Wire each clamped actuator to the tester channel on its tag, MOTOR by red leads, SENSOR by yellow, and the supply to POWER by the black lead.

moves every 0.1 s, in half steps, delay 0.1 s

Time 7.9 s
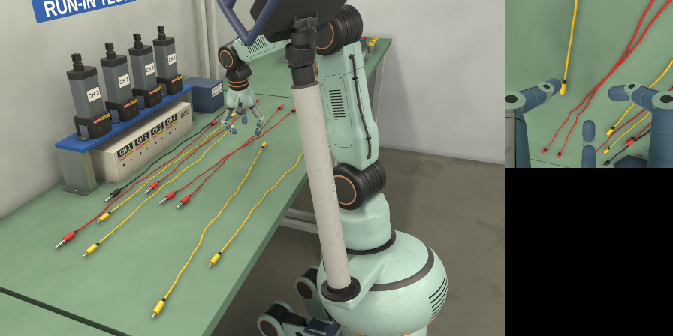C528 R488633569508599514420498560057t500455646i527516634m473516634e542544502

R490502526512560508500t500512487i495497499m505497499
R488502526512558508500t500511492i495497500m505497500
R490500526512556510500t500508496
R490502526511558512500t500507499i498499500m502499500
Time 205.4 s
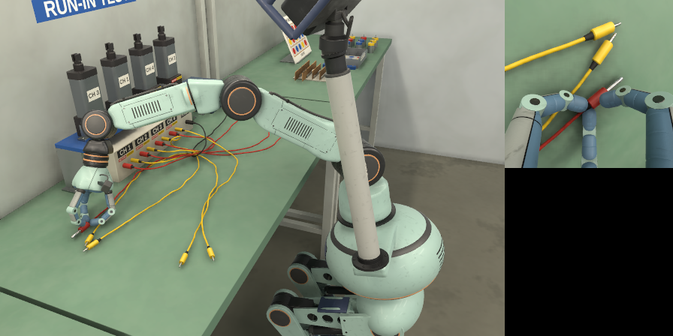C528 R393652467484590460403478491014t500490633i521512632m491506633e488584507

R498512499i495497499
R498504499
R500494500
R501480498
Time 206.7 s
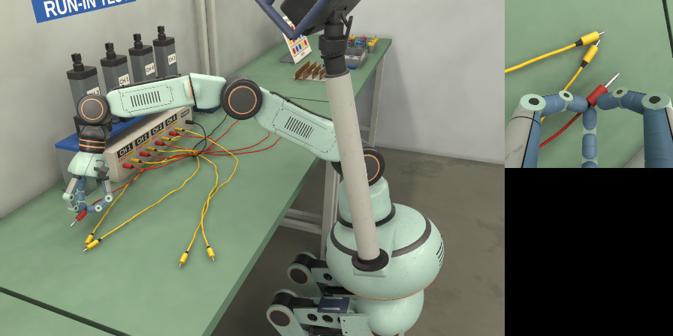C528 R393642467484591461403479490010t500489632i517510631m493505633e489584507

R511452505500504500500t500505498i496498498m506495495
R538456520501518498500t500506497i494497497m508494494
R569476535503532497500
R591482546505542497500t500507496i495497498m509493493
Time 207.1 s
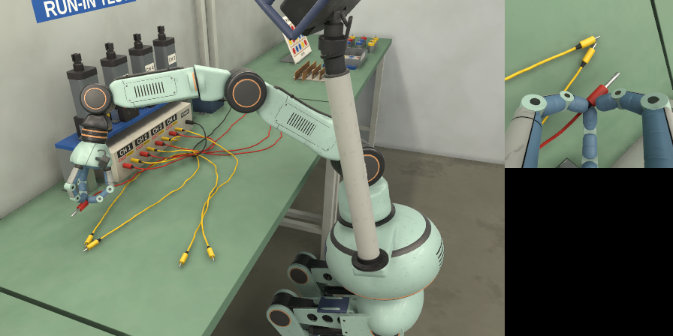C528 R399635470481591463402480500006t500491632i513508629m494506633e499570510

R601486551505548497500t500508495i495497498m511491491
R605488559504552495500t500510494i494496497m513490489
R606488565504554493500t500511493i494496497m514489487
R600488572506554495500t500513491i493496496m516487485
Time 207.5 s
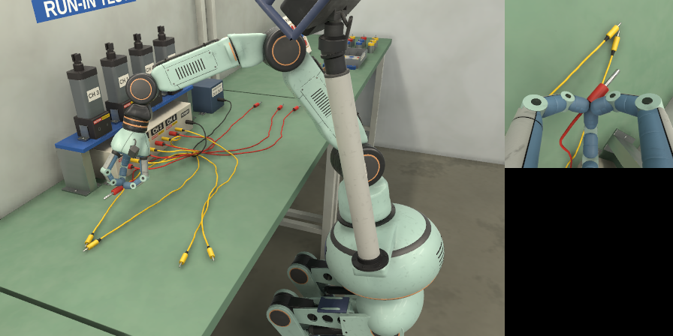C528 R423631484470592476410481540002t500492632i509504627m495506633e524551517

R592486582505554497500t500514490i491496495m518486483
R585484592503552497500m518485482
R575484598502552499500m518485482
R562482600504550501500t500514489i491497494
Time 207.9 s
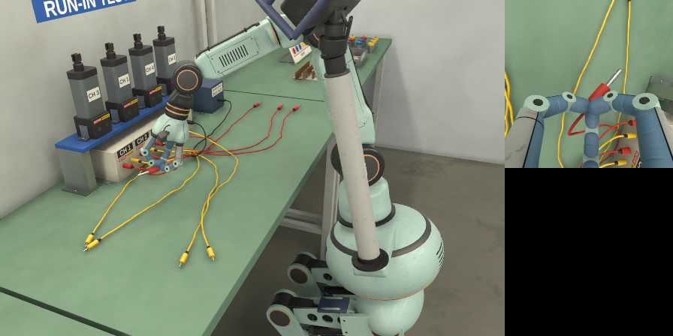C528 R440628501465593489429481568000t500493633i508503627m496507634e547544522

R556480605504550501500
R551478609502552501500
R546474610501550502500
R539470612503548505500
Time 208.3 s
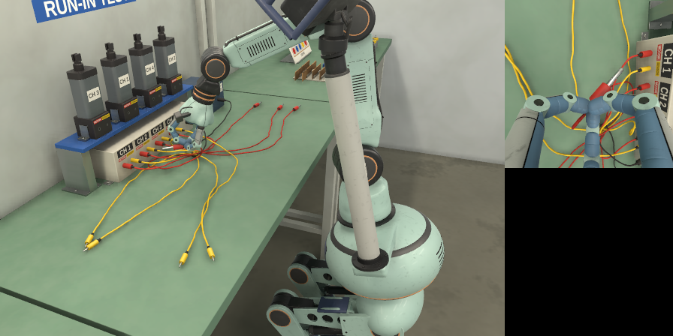C528 R452623525461592504460479589000t500494632i508503627m497508634e562541522

R533468612504548507500
R524466616504548507500i490497494m517483481
R513464615502548507500
R488462609502542507500
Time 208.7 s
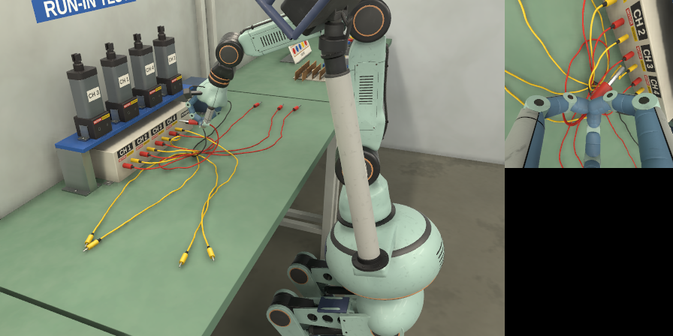C528 R459614553460589522501477597000t500494632i509503627m499509634e566541517

R452462596503530505500
R424476586503520503500
R405498572503512503500
R414514551
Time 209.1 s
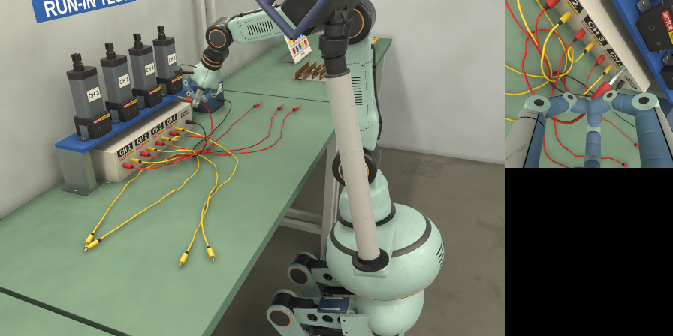C528 R447609570461588529517476596000t500494632i509503627m499509634e549543521

R434520532
R457516518
R481508507500500500500t500512491i492498496m514484483
Rt500510493i494499498m511485487
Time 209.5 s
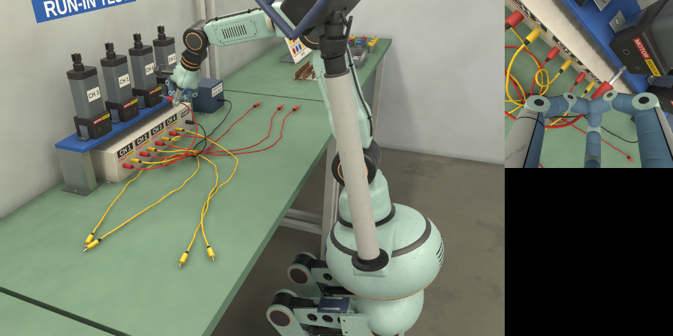C528 R435613576462588529518476595000t500494632i509503627m499509634e539546525

hold
hold
R493500502498500493500
R487502502494500486500
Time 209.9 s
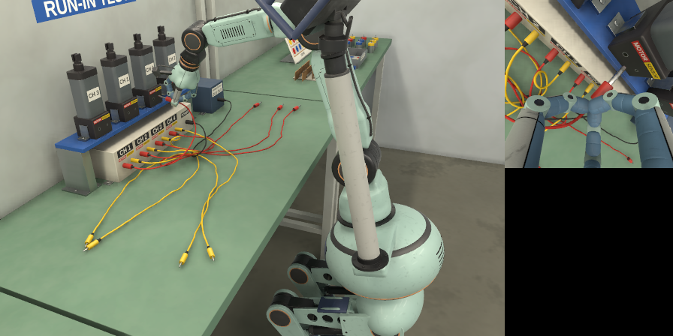C528 R435613576462588529518476595000t500494633i509503627m499509634e538547526

R482502503493500483500
R484500504494498484500
R486500504497498489500
R488502505497500495500
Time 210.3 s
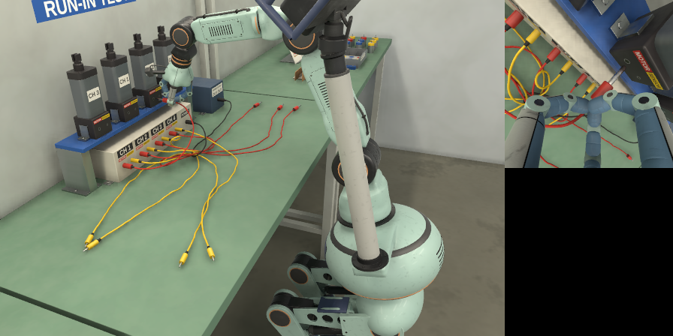C528 R432613577473593525514479597000t500494633i509503627m499509634e529551529

R488500505
R488500505
R493500502
R498500501
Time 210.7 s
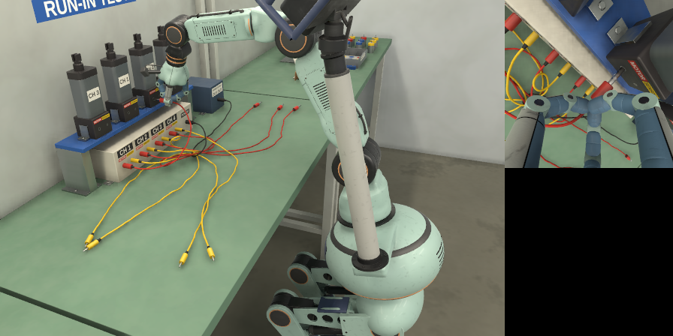C528 R429613578474594524514479597000t500494633i509503627m499509634e526552530

hold
hold
R493500502501500502500
R486500506502500507500
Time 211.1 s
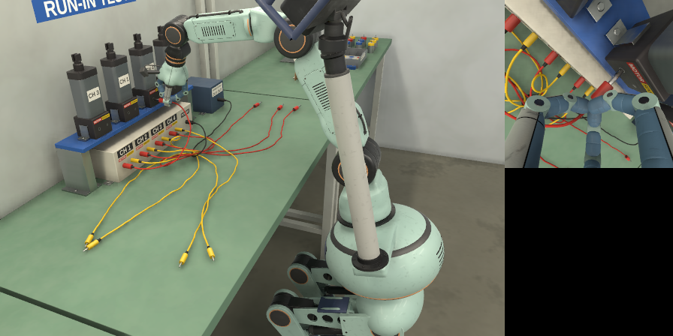C528 R429613578473593524514479597000t500494633i509503627m499509634e526552530

R483500507506500514500
R481500509510500522500t500512491i492498496m514484484
R481502509510500522500t500513490i491497495m515484482
R481500507509500519500t500515489i489497493m517483480
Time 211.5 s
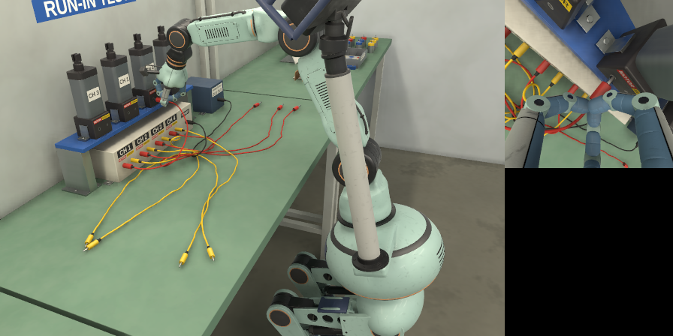C528 R426613579462588529518476595000t500494633i509502627m499508634e530550529

R476502510
R471500512
R478502510
hold
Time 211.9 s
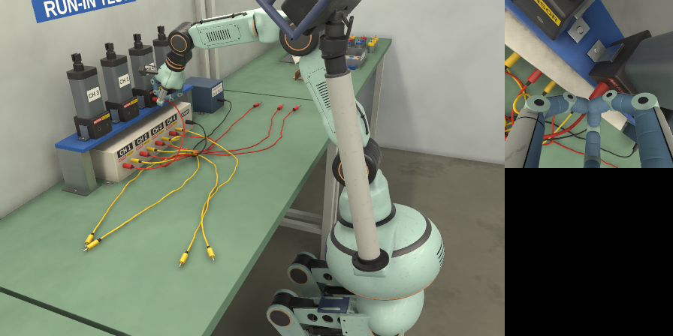C528 R423613581458586531519475595000t500494633i508502627m498508634e529550529

R488502507
hold
Ri490497494m517484481
R494502505t500508492i494499497m511488486
R499502502t500496497i502504502m497496494
R502502501t500487501i508507505m486502498
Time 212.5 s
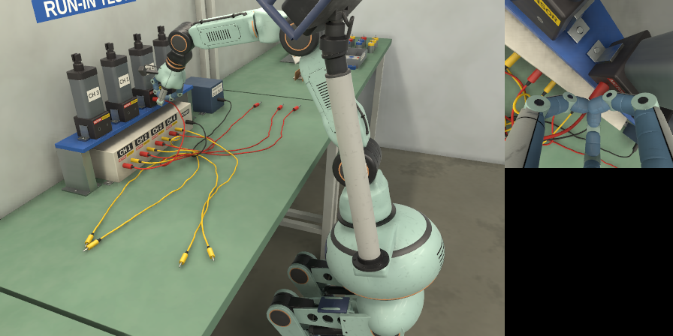C528 R423613581458585531519475595000t500493633i509502628m498508634e530550529

R502498499t500486501i509508505m484503499
R510482495i509508506m485504501
R521466492t500496500i507506504m492502501
R542456479i502502501m498500500
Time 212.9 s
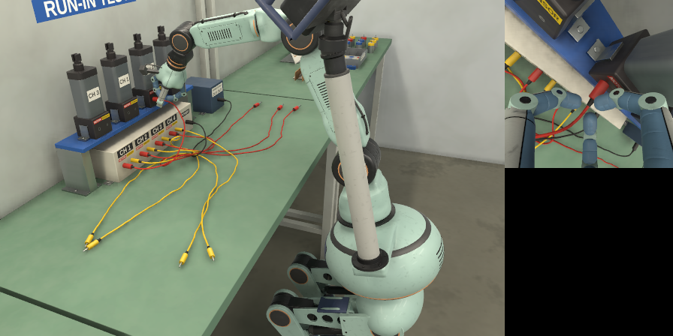C528 R424610580458585531519474595024t500479633i517510632m483511632e533549528

R551456461500496500500t500499500i502501500m499500501
R525476432500476494500m499500500
R486502408500454485500
R461520394499442481500
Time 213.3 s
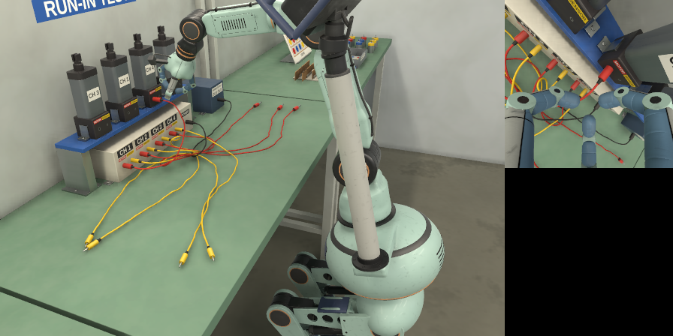C528 R431603568457586526506474596028t500478633i519511633m481511633e540545524

R454530388499440483500
R453538386498438485500
R455540386500438487500
R457542385499438489500
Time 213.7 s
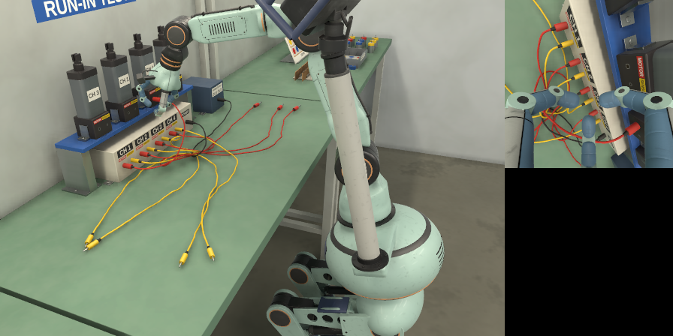C528 R422610543460591507460476588028t500478633i519511633m481511632e531549524

R460544383497438491500
R462542384496438493500
R464540383497438495500
R467540379497436497500
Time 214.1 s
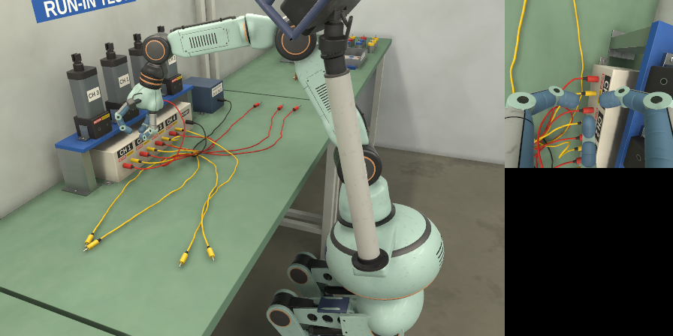C528 R413620514468594487420480556028t500478633i519511633m481511632e520554522

R469538382494436498500
R471536383494438500500
R473538381493438502500
R478538380493436504500
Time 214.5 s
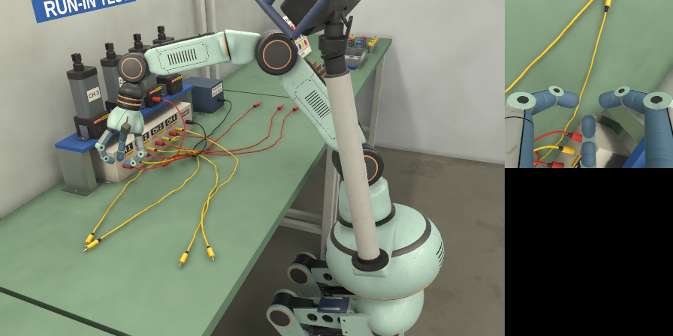C528 R407628487479593471402482513028t500478633i519511633m481511632e506563516

R478536385493440504500
R479544389493450504500
R479552402493464502500
R483550424495480503500
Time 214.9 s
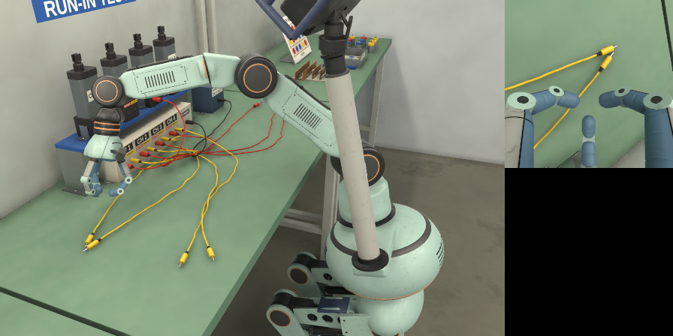C528 R403636466489592461404480480028t500478633i519511633m481511632e494576506

R486544450
R494522479
hold
R500500500
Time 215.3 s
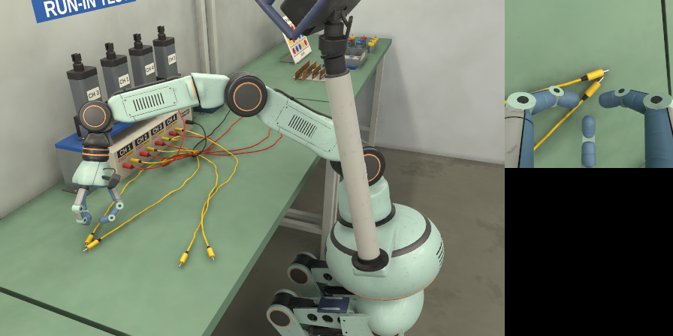C528 R401644457490591460406479475028t500478633i519511633m481511632e491580503

hold
R500502500500498500500
R498508499500492500500
R495518496498486499500
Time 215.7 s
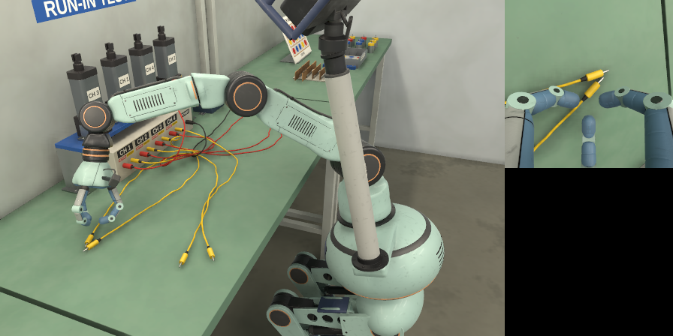C528 R401644457491591459406479473028t500478633i519511633m481511632e491582503

R492528493499480498500
R490532491501476498500
R492528493500482500500
R497520497500490500500
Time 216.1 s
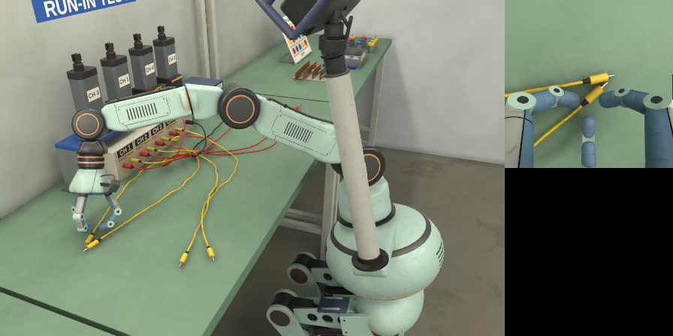C528 R399650455498591458411479460028t500478633i519511633m481511632e485591501

R500516500500496500500
R500518500500498500500t500505500i495497500m504498500
R500516500
hold
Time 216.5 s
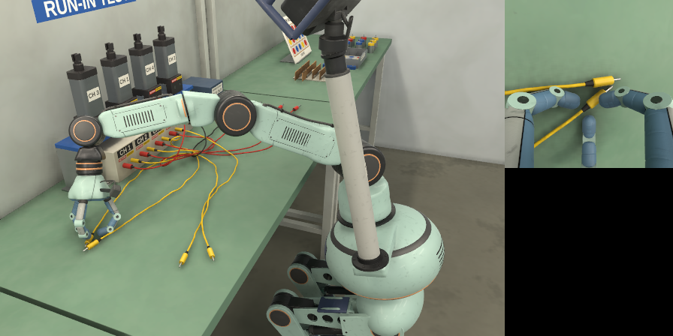C528 R399652455499591458412479457024t500482631i518511633m483511632e485592501

Rt500503501i495497500m503497501
Rm503497501
R498514499t500503500m503497500
Rt500503500i496498500m504497500
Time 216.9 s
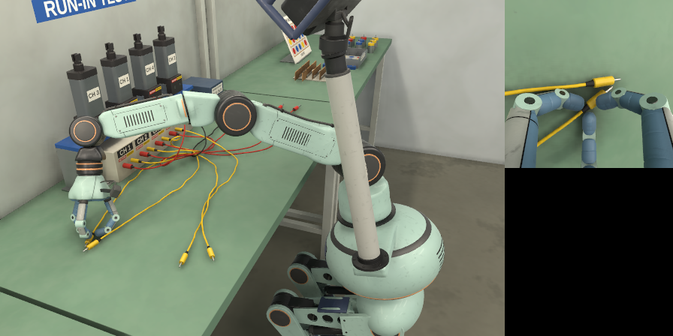C528 R399652455499590457412479457016t500486632i515509632m487508632e485592501

Rt500504500i496498501m504498500
Rt500504500m504498500
Rt500504500i501501501m504498500
Rt500499500i501501502m501500500
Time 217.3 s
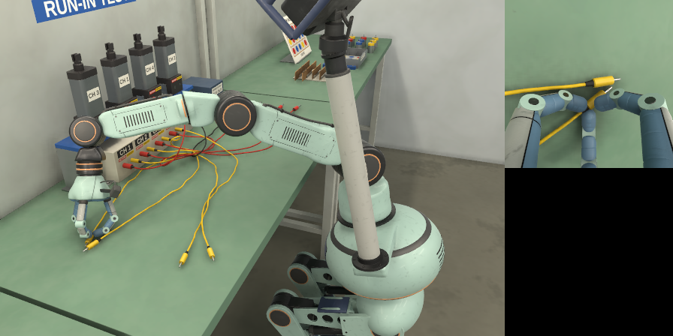C528 R399652455499590457412479457009t500490633i514508631m491506633e485592501

Rt500501498i499499500m503498497
R499512498t500503498i496497499m504496496
R499502498
R501492498
R501480498m504497497
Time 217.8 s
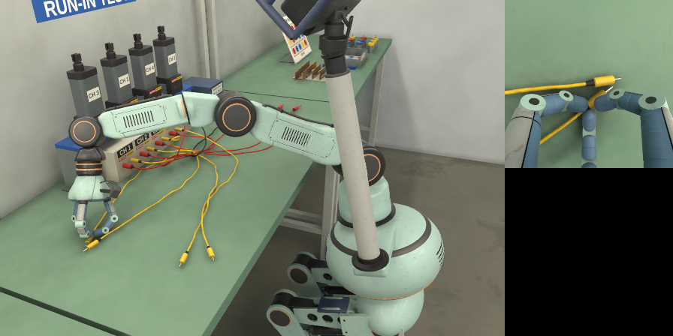C528 R399652455499591458412479457007t500490632i512507630m491506632e484593501

R500466500t500502499i500500501m503498498
R500458500
R502458501
R502474501i500500501
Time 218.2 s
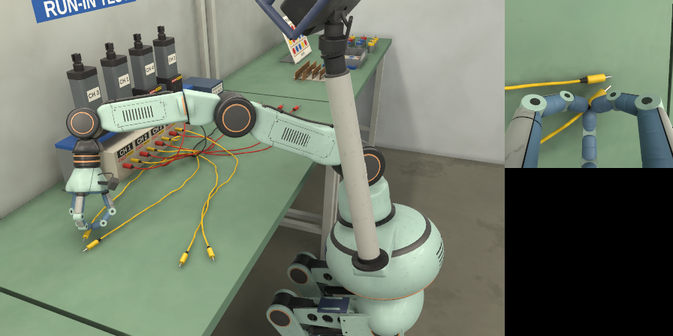C528 R399645455499591458412479457006t500490632i511506630m491506632e484593500

R500490500
hold
hold
R501474504t500503498i499499499m505496497
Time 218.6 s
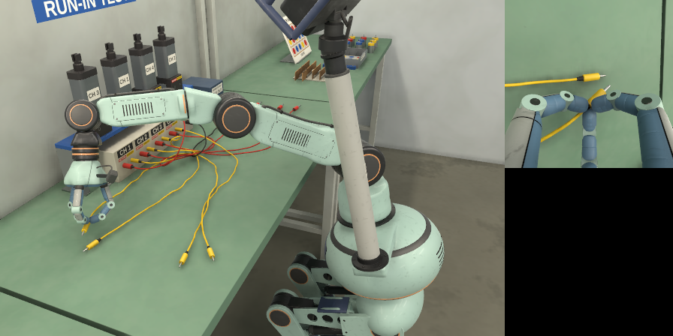C528 R399642455499591458412479457006t500490632i511506630m491506632e484593500

R502450515500504500500t500506496i495497497m508494494
R508454550500518500500t500509494i491495494m512492490
R513468588499532498500m513492490
R521474611499538498500t500510493i493496496m514490489
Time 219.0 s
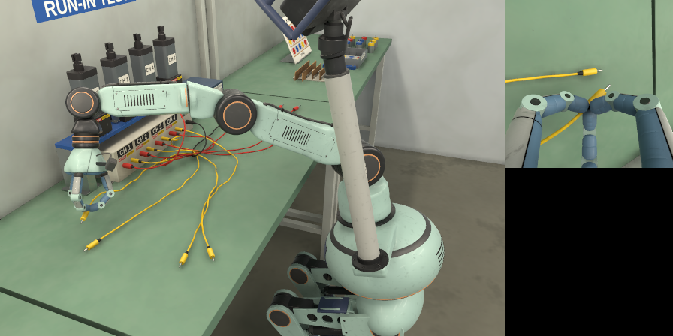C528 R400634462496591458408479465002t500491632i507504628m493507632e490582507

R521480617500540500500t500511492i492496495m515489487
R526480623500544500500t500512491i490495493m516488485
R531478624501544498500t500513491m516488484
R537480620501542498500i489494492
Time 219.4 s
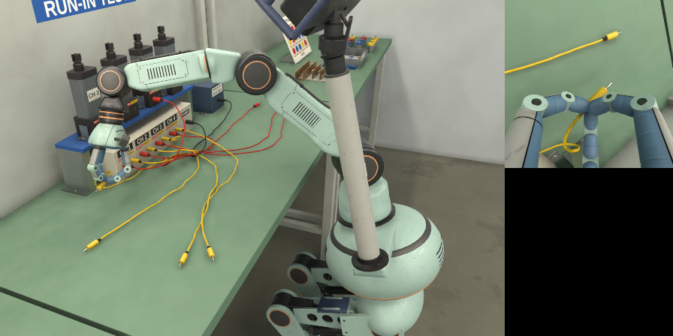C528 R405629489483590460402480496000t500492632i507503628m494507633e504565519

R541480619500544500500m516487484
R546478616500544500500t500513491
R549480615502542501500t500513490m516486483
R554480612502542501500m517486483
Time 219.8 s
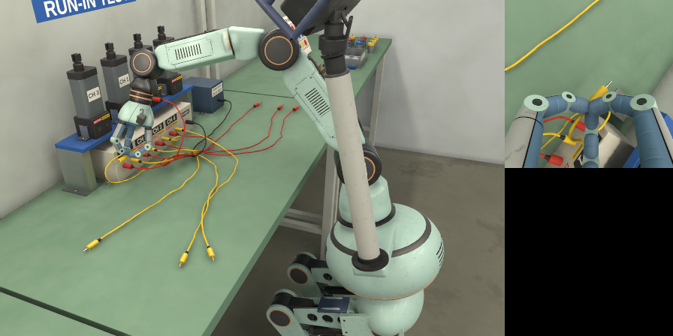C528 R414625515471590467406480528000t500493632i507503628m494507633e520555526

R561480610500544500500i488494491
R568480606500544500500
R574480602502542501500t500514490
R577478598501542502500
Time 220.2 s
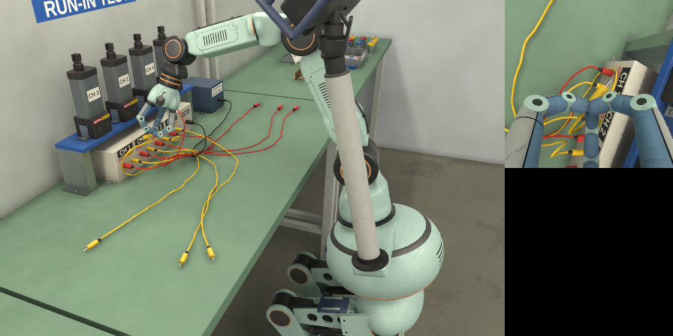C528 R428620539461590478421479557000t500493632i507503629m495508633e536547526

R575476598501544502500
R557464601501542502500
R533448606501538502500
R513438608501536502500
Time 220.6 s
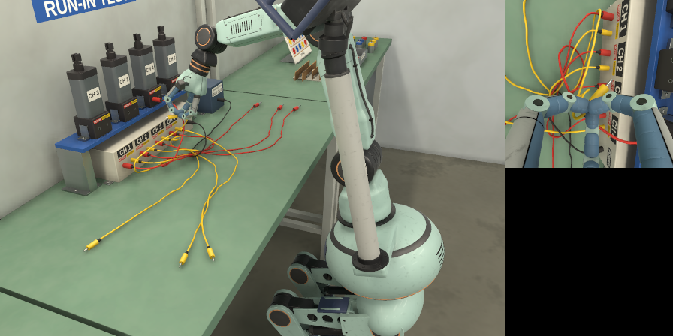C528 R442613562454588492443478579000t500493633i507503629m495508634e545544523

R504440606501536502500
R520460608503540503500
R542488611503544505500
R559510608504548507500
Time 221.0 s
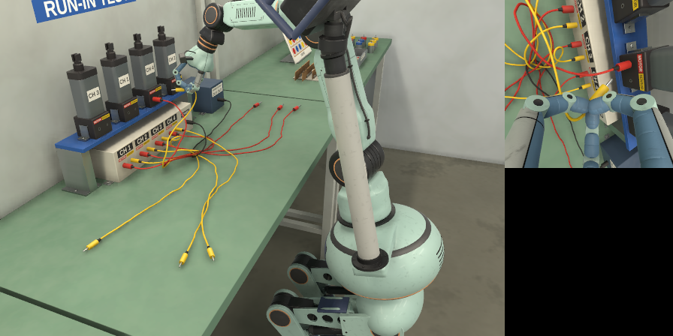C528 R445603586451587506469476592000t500493633i507503629m495508634e543545526

R567522604504548507500
R536530594504540507500
R488538582503528505500
R458538563501518502500
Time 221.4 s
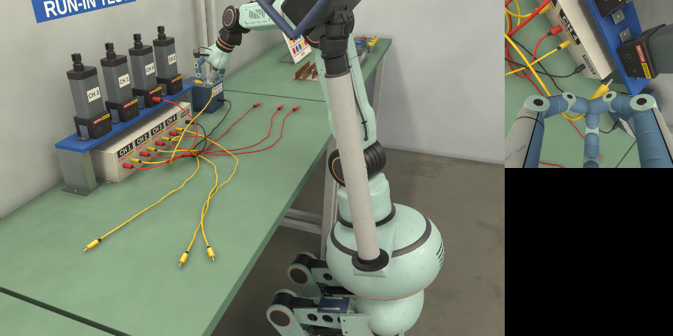C528 R455608608451584523500474597000t500493633i507503629m495508634e541546529

R452528536
R464514514
Rt500512491i490495493m514487485
R498502499502500501500t500510493i492496495m512488488
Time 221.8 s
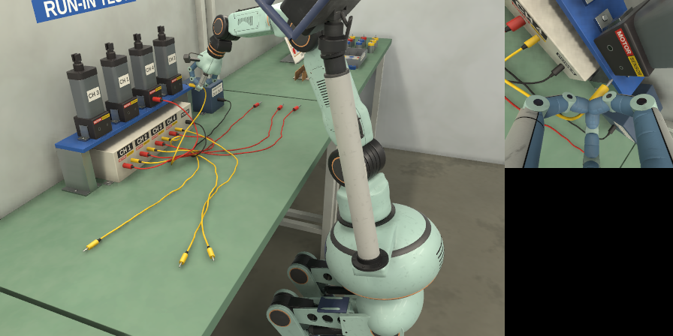C528 R447613615452584526505474596000t500493633i507503629m495508634e535549535

hold
hold
R489498503498504493500
R479496506495510488500
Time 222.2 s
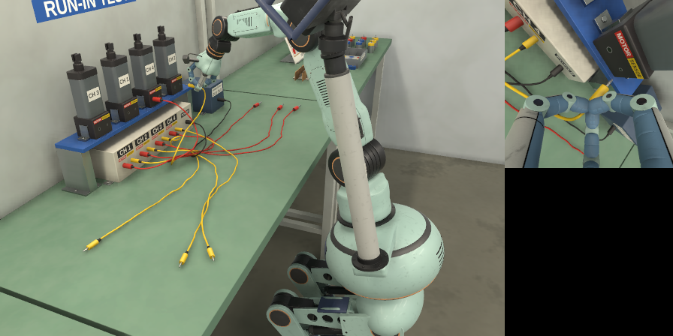C528 R447613615452584526506473596000t500493633i507503629m495508634e534550536

R477498508495510488500
R484498506497508491500
R486498506
R488500507
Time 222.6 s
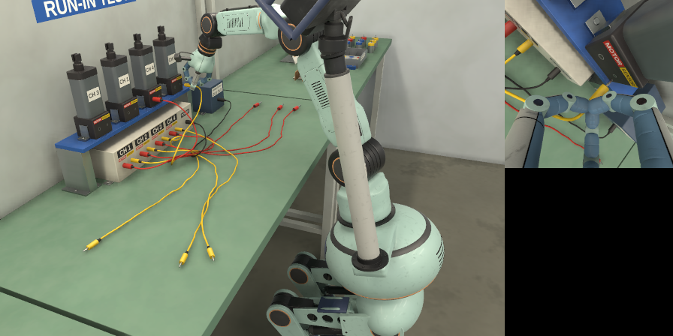C528 R442612617461588526510476596000t500493633i507503629m495508634e529553540

R493500504
hold
R498500499
hold
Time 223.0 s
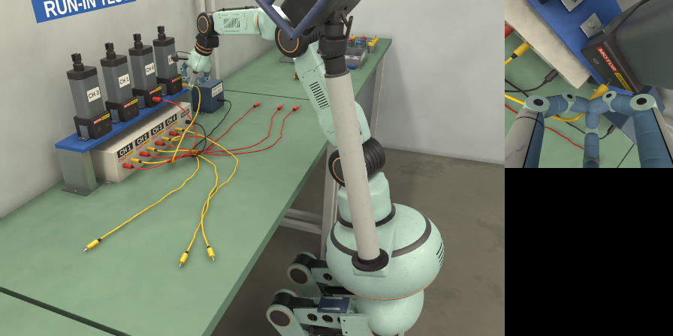C528 R441612617461588526510476596000t500493633i507503629m496508634e529554541

hold
R495500503501500504500t500512491i490495493m514487485
R493500504504500507500t500511492i491496494m513487487
R493500504506500514500t500512491i489495493m515486485
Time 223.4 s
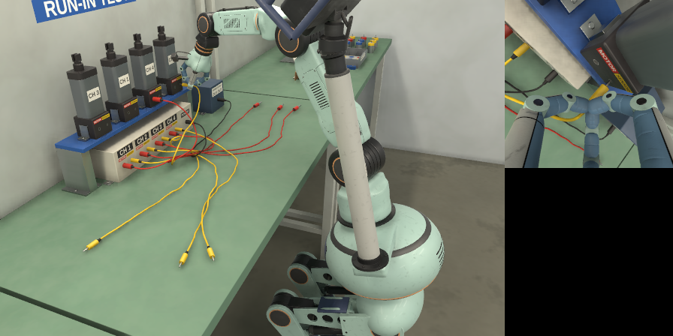C528 R441612618459587527511475596000t500493633i507503629m495508634e529553540

R491500502507500519500t500514490i488494491m516486483
R493502504506500516500t500514489i487494490m517485482
R490500505505500510500m517485481
R483500507503500505500t500515489
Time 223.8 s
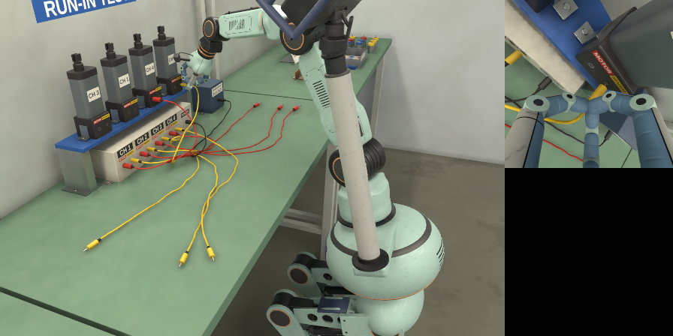C528 R440612618450581531514472595000t500493633i507503629m495508634e532551538

R477500508
R481502509
R485500508
hold
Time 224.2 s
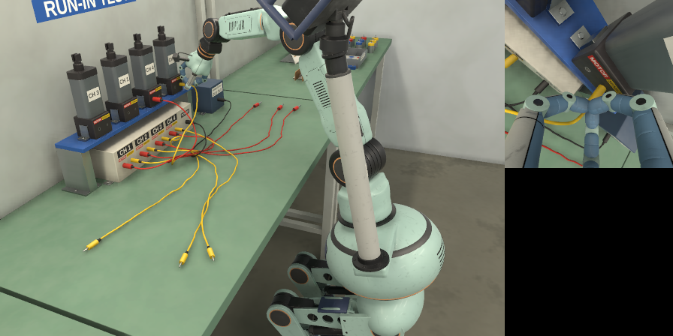C528 R438612618449581531514472595000t500493633i507503629m495508634e531552538

hold
R494502505t500512490i489495491m516487483
R501502502t500503495i497499497m505493491
R502502501t500491499i507505502m493501497
R504498499t500488500i510507504m488503499
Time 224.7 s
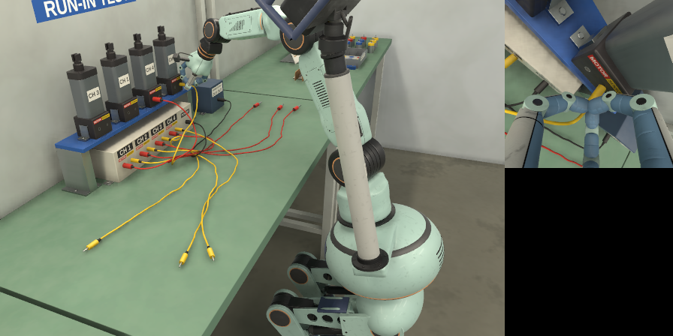C528 R438612619449580531514472595005t500489631i509504629m493507631e532551538

R512482495t500487502m487504500
R521466492t500493501i506504502m491503501
R538458484t500498500m496501500
R558460482498504499500t500498500i503502500m497500500
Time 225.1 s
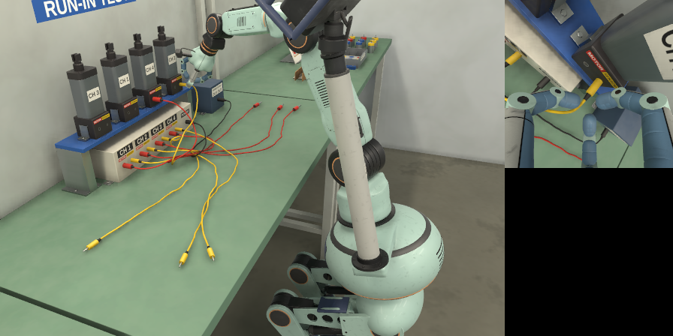C528 R443606617449580531514472595024t500479633i517509632m482511632e536549534

R577476502493520496500t500499500
R583500529488536492500
R585522551484548491500
R585538559483556493500
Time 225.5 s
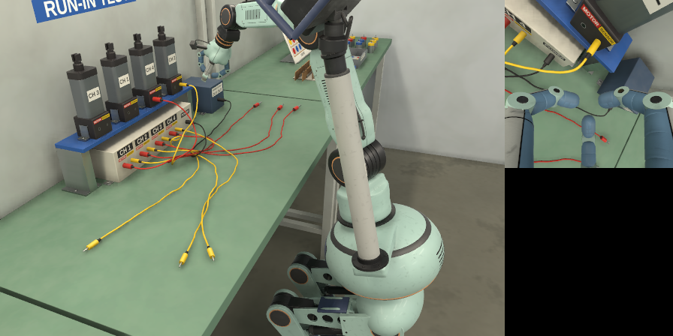C528 R461605622460585535535478591028t500478633i519511633m481511632e540547531

R584548561486558492500
R586552561488558492500
R587554559490558493500
R589554558492558493500
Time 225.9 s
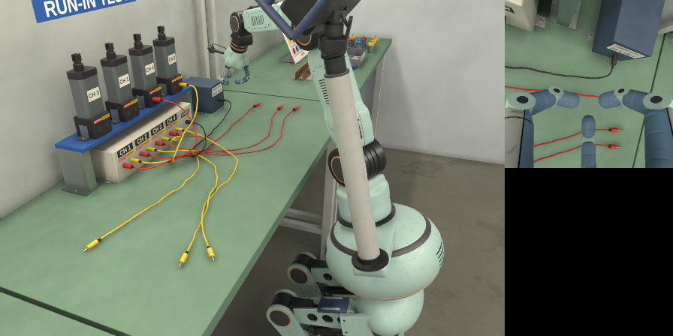C528 R481616635481590539570484570028t500478633i519511633m481511632e538548536

R589554558496558493500
R592552557498560493500
R590550554500560494500
R592552555502558492500
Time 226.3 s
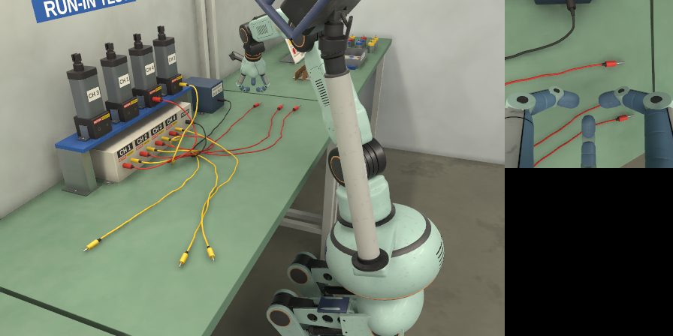C528 R501627647503592540593482533028t500478633i519511633m481511632e536552545

R586558553504546495500
R576560546503530497500
R557552534503516497500
R539540524
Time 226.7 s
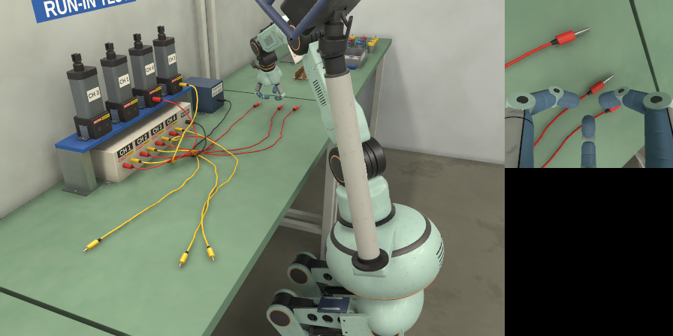C528 R518640657516591539597479509028t500478633i519511633m481511632e536556554

R517522512
R505508504
hold
hold
R501520502
